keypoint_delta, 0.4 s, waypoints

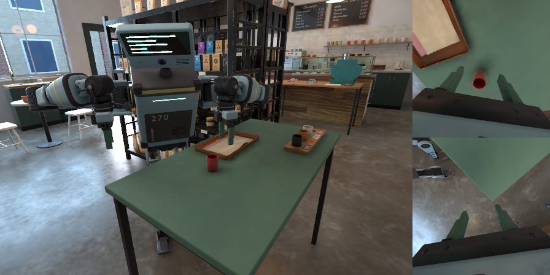R -368 285 752, -1 100 -1, 34 -1 -94, 60. L 73 308 827, 1 100 1, 33 0 -95, 76. Base. Camera 437, -1 34 94, 100 3 0

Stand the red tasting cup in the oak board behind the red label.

R500500500500499500500499500 L442514468502500499502502500 B500500500
